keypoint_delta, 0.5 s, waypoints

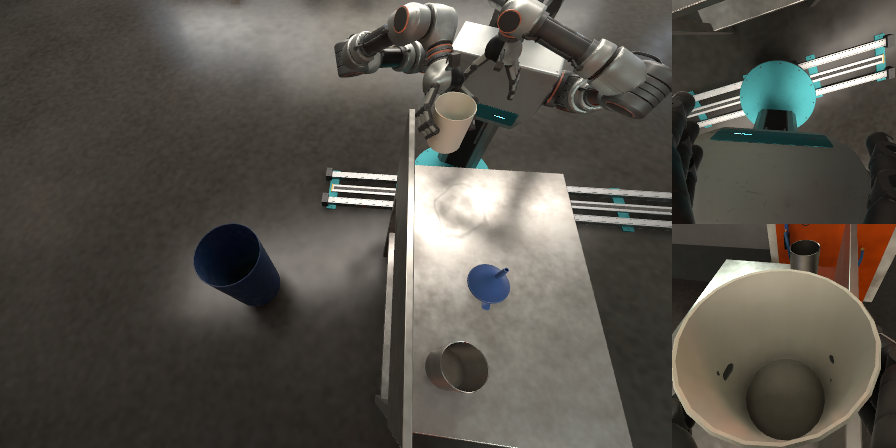R 232 550 527, 12 51 -85, -99 0 -14, 75, tips 0 -49 144, 23 41 147, 0 43 147, -23 45 146. L 427 668 809, 0 100 0, -88 0 47, 126, tips 0 76 145, 23 -74 147, 0 -74 147, -23 -74 147. Base. Camera 1368, -6 89 45, 100 6 0

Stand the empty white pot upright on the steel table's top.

R590664518499500507531501500t500517499i500490499m500489499r500488499 B500500500
